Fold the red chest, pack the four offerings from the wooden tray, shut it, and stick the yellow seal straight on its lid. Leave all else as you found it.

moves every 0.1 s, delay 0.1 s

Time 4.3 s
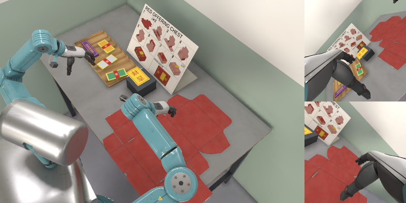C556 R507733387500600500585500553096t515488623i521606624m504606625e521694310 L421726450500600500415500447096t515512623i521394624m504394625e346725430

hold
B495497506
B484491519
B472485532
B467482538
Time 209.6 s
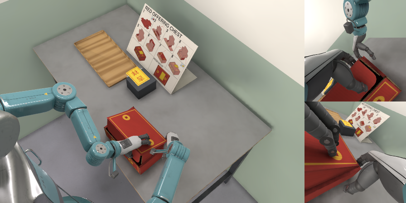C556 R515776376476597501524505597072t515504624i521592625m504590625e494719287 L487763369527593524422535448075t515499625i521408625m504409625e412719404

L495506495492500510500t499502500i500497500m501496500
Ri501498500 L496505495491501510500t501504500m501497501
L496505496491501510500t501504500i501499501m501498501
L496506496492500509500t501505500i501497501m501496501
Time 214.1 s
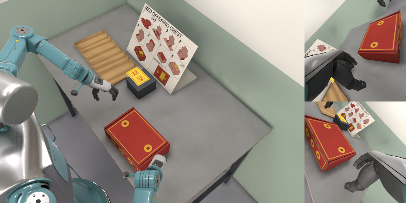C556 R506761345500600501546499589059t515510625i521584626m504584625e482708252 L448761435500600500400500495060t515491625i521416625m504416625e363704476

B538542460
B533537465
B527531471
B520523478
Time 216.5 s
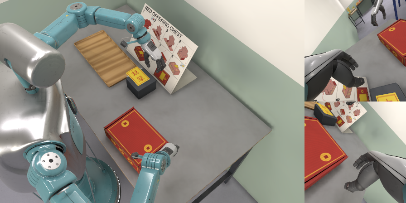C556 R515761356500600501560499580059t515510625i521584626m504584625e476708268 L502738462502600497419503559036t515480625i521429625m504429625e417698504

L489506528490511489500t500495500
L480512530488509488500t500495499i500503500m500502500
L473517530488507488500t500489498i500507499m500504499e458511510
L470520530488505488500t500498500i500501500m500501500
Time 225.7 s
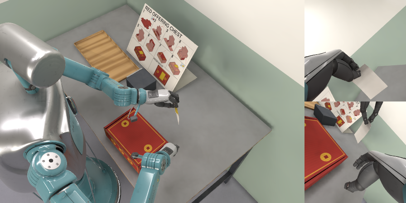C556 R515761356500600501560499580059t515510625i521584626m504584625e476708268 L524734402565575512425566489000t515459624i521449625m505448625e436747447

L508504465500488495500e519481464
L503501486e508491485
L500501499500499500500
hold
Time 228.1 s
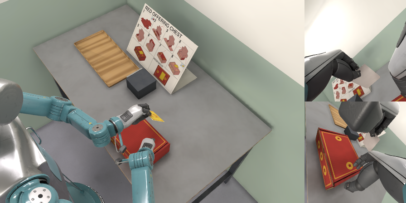C556 R495761361500600501526499596059t515510625i521584626m504584625e491708265 L495736395553571547447571454000t515459624i521449625m504449625e401741405

R505499503501493500500t500503500m500499500 L491518495e496501508
R506499505501491500500t500510499i500494499m500496499 L489523494e496501510
R506499505501491500500t500504500i500496500m500495500 L490522494e497500509
R506499505501491500500t500504500i500495500m500495500 L491518494e499498507
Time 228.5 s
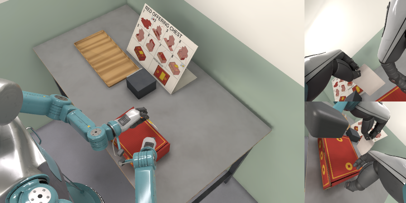C556 R496761362500600501518499598053t515513624i521581625m504582625e492707266 L492742393553571547447571454000t515459624i521449625m504449625e400741408

R506499504502491500500t500503500i500495500m500495500 L491514494e500496506
R505499504502491500500t499500500i500498500m500498500 L490511492500500500500e502495506
R506499504501491500500t500505500i500497500m500498500 L490509491500500499500e503496504
R506499505501491500500t500501500m500498500 L489508491e500500501
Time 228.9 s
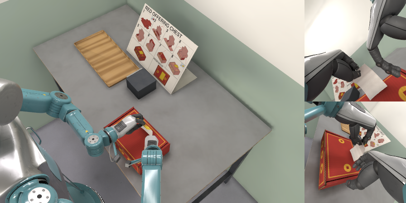C556 R498761364499600504505496600043t515518624i521575625m504576625e492707267 L488748390553570547447571454000t515459624i521449625m504449625e400740410

R506499505501491500500t500504500i500495500m500495500 L489508491e498503498
R506498505501491500500t500504500i500495500m500495500 L490509491501500499500
R506498504501491500500t500504500i500495500m500495500 L491509492
R506499504502491500500t500504500i500495500m500495500 L493509494502500498500
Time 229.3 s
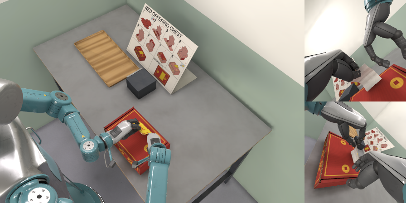C556 R501760366498600505491495599035t515521624i521571625m504572625e493708270 L484751387554569547448572454000t515459624i521449625m504449625e399740410

R506499505502491500500t500504500i500495500m500495500 L494508495502500498500e493509495
R506499505501491500500t500504500i500495500m500495500 L496506497
R506499505501491500500t500504500i500495500m500495500
R506499505501491500500t500504500i500495500m500495500
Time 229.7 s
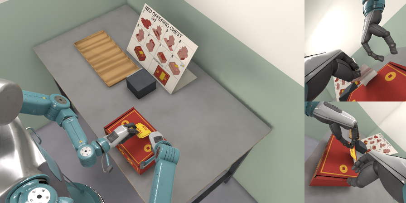C556 R503759368497600507478493597025t515526624i521565625m504566625e494709274 L482755384556567549450574456000t515459624i521449625m504449625e397744408

R506499504501491500500t500505500i500495500m500495500
R506499504501491500500t500505500i500496500m500495500
R506499505501491500500t500505500i500495500m500495500
R506499505501491500500t500505500i500495500m500495500
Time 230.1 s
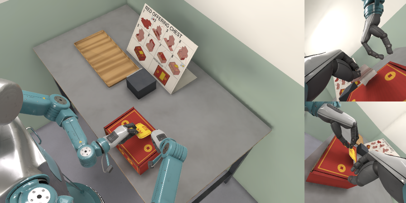C556 R506759370496600508465491593013t516531624i521559625m504560625e495710278 L482755384556567549450574456000t515459624i521449625m504449625e397744408

R505499504501491500500t500505500i500495500m500495500
R503499502t499505500i500494500m500495500
R501500501t499505500m500495500
R501500500500500500500t500505500
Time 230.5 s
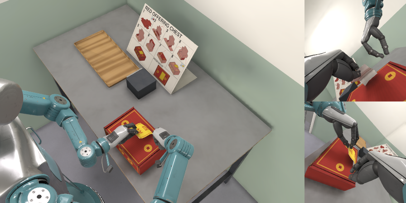C556 R508759372495599509455490589002t515537625i521554626m504554625e496711283 L482755384556567549450574456000t515459624i521449625m504449625e397744408

Rt500504500m500499500
Rt501507498i500495498m500497499
Rt501513495i499490496m500495498
Rt501513495
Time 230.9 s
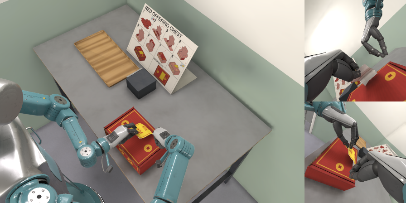C556 R508759372495599509455490589000t515541625i521551626m504551625e496711283 L482755384556567549450574456000t515459624i521449625m504449625e397744408

Rt501505498i499496498m500499499 L500500501
Rt501502499i500497499m500501500
Rt501502499i500498499
hold
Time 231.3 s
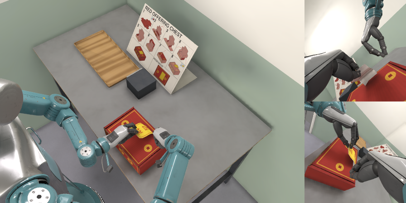C556 R508759372495599509455490589000t515542624i521551625m504549625e496711283 L482755385556567549450574456000t515459624i521449625m504449625e397744408

Rm500499500
hold
L498501498
L494504494e492510493
L490506492e489513490
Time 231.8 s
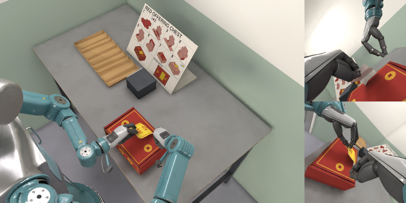C556 R508759372495599509455490589000t515541624i522551625m504549625e496711283 L481755384556567549450574456000t515459624i521449625m504449625e397744408

R499500500 L490507492501500499500
L491507493
L493508494501500498500e493508494
L495508495501500498500e492509493
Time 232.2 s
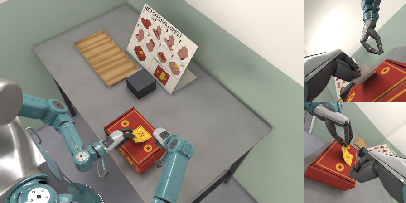C556 R508759372495599509455490589000t515541624i522551625m504549625e496711283 L477758381557566550450575457000t515459624i521449625m504449625e393748405

L495508496501500499500e492509493
L497506497e494506495
hold
hold
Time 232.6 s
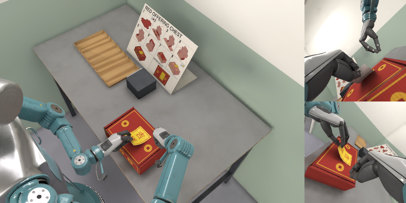C556 R508759372495599509455490589000t515541624i522551625m504549625e496711283 L476761379557564550452576457000t515459624i521449625m504449625e390751402

hold
R498500504 L501501501
R495500508500499500500 L502502501500501500500
R494500508 L504503501500502500500
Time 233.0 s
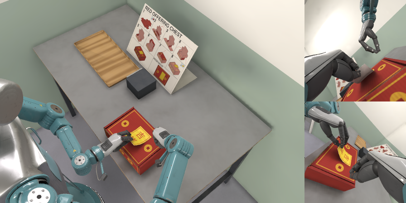C556 R507759373495599509455490588000t515541624i522551625m504549625e496711284 L476761379558565550451576457000t515459624i521449625m504449625e390751402

R495501507 L504504501500502500500
R496500506499499499500 L504505501
R496500506e502496505 L503506501500501500500
R494500507 L502506501
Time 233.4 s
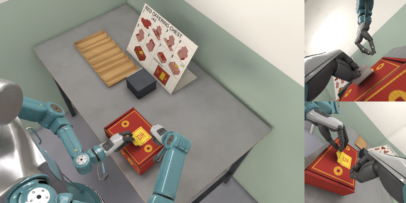C556 R505759376496600508453491588000t515541624i522551625m504549625e496712286 L477763380559564549451576459000t515459624i521448625m504449625e390751403

R494500508 L501506501
R496500506500499500500
hold
L500501501
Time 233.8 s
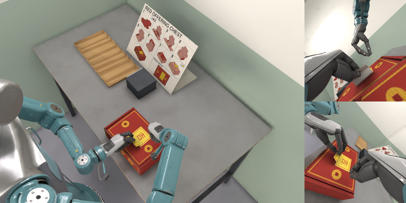C556 R503759379496600508452491587000t515541624i522551625m504549625e496711288 L478764380559564549451577459000t515459624i521448625m504449625e390752403

hold
Lt500492497
R500504497503500501500
R500511493507498504500
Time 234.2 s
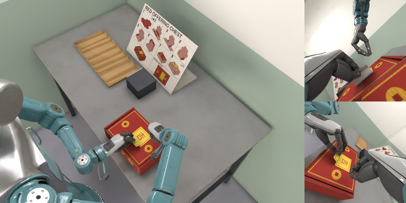C556 R503759379495600509452490587000t515541624i522551625m504549625e496711288 L478764380559564549450576459000t515460624i521449625m504449625e390752403

R499516490510497506500
R500517490512497507500
R500516491511498506500
R500515492509498505500
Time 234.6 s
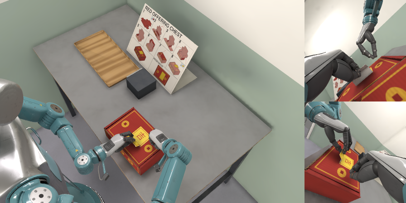C556 R503765375486596523451474583000t515541624i522551625m504549625e494717283 L478765380559564549450576459000t515460624i521449625m504449625e390752403

R499513495506498503500 L501498500500499500500
R499510498 L501493500499497501500
R500507500 L503488502498496502500
Rt500505498i499495498m500499499 L505485503497498503500
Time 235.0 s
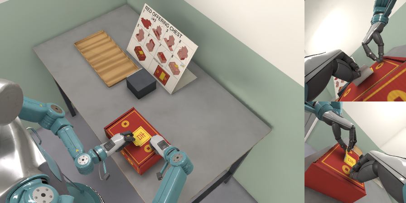C556 R502769374482594529450466580000t515542624i522551625m504549625e492722281 L478763380557566550451576457000t515460624i521449625m504449625e390751402

Rt501512495i499490496m500496498 L507484505497500503500t500491497i500506498
Rt502518492i499486494m501494497 L508483506498500503500
Rt502517492 L508482507499500502500
Rt501513494i497490496m501496498 L508482507499500501500e510489507
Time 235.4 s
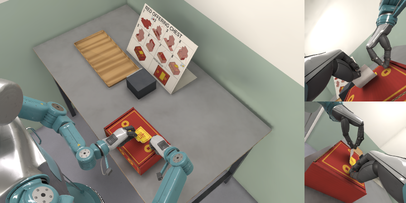C556 R502769374482594529450466580000t515545622i525549625m504548624e492722282 L481756383553570548448572454000t514460624i522449625m504449625e393749402

Rt501509496i495495498m500497498 L508481506499500501500e514484511
Rt502514494i495492496m500495497 L507478504e514483510
Ri497489495 L508478504500501500500e512484509
Ri498488494 L511478506500502500500e513482512
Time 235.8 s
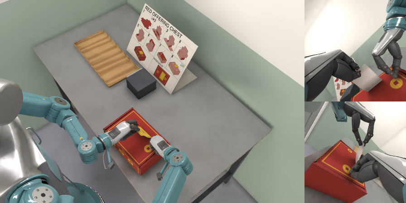C556 R502770374482594529450466580000t514546622i522549625m504549624e491722282 L484748385553571547447571453000t515460624i522449625m504449625e398744406

L514483508500502500500e513480514
Rt503515494 L516490511e512480513
L517496513500501500500e508484510
Rt503514494 L516499513e506487508
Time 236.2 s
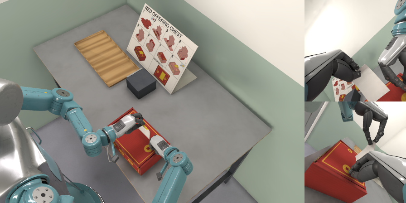C556 R502770374482594529450466580000t514547622i524547624m504549624e491722282 L490742389554571546446571454000t515460624i522449625m504449625e403736411

Ri496490496 L512500510e504490506
L506501505e503495503
L502501501
hold
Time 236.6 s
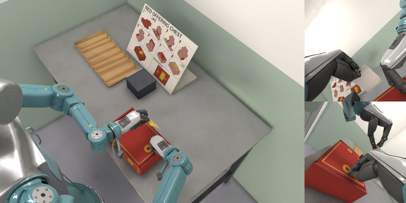C556 R502770374482594529450466580000t515547622i524548625m504549624e491722282 L494742392554571546446571455000t515460624i522449625m504449625e405732413

hold
L492503495
L485508489
L482510486
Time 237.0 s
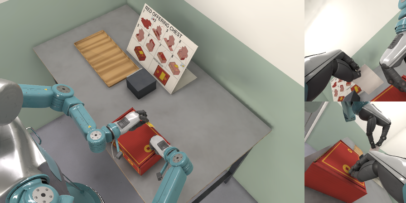C556 R502770374482594529450466580000t514547622i524548625m504549624e492722282 L492743391554571546446571455000t515460624i522449625m504449625e405732413

L482510486500499500500
L485512488
L489513491
L493514494
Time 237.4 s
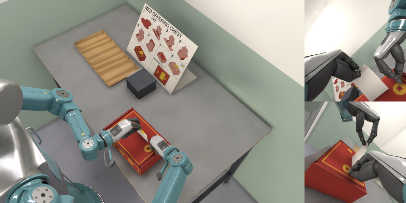C556 R502770374482594529450466580000t514547622i524548625m504549624e492722282 L485747385554571546446571454000t515460624i522449625m504449625e402737411

L495514496
L495512496501500499500e493510495
L495510496501500498500e492511494
L495509496501500498500e492510494
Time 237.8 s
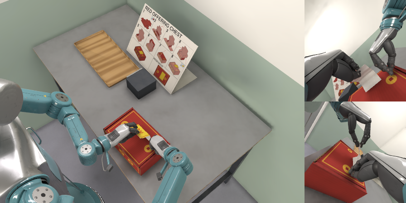C556 R502770374482594529450466580000t514547622i524548625m504549624e492722282 L482752383555570547447572455000t515460624i522449625m504449625e400740409

L495508496501500499500e493509494
Le495506496
hold
hold
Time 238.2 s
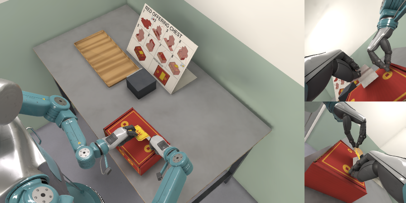C556 R502770374482594529450466580000t514547622i524548625m504549624e491722282 L481755382555568547448573455000t515460624i522449625m504449625e397744407

L504495503
L508488506499500501500t501490497i499505498m500504498
L510485508499500502500
L510485508499500502500
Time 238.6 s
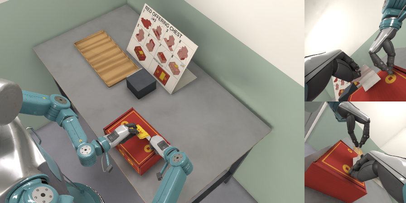C556 R502770374482594529450466580000t514547622i524548625m504549624e491722282 L483752384555569547447572455000t515460624i522449625m504449625e398743407

L510486509499500501500
L511487509
L512489510e507491506
L512491509e509487508
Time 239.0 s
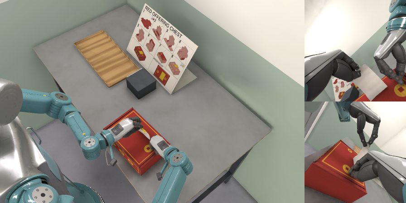C556 R502770374482594529450466580000t514547622i524548625m504549624e491722282 L487746387554571546446571454000t515460624i522449625m504449625e400740409

L511494510e508486508
L510497509e505489507
L510500509e503493504
L510501508e502496502
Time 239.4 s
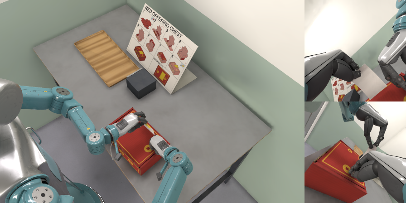C556 R502770374482594529450466580000t514547622i524548625m504549624e491722282 L492744391554571546446571454000t515460624i522449625m504449625e403735412

L506501505
hold
hold
hold
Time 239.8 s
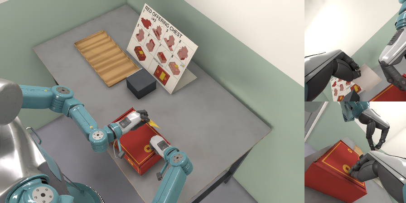C556 R502770374482594529450466580000t514547622i524548625m504549624e491722282 L494744393554571546446571454000t515460624i522449625m504449625e404734413

hold
hold
hold
hold
